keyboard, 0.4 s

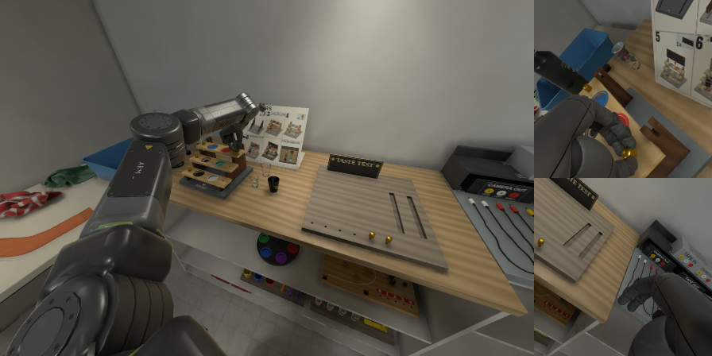R 472 278 37, 3 100 8, 37 -9 92, 72, tips 15 3 125, 24 90 126, 6 90 125, -10 40 66, -21 39 59. L -147 356 706, -2 100 2, 75 3 -66, 6, tips 15 -35 124, 24 -57 125, 6 -56 126, -10 -43 56, -22 -41 51. Base. Head 37 34. Camera 512, -2 59 80, 100 3 0

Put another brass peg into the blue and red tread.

L> f4 x6
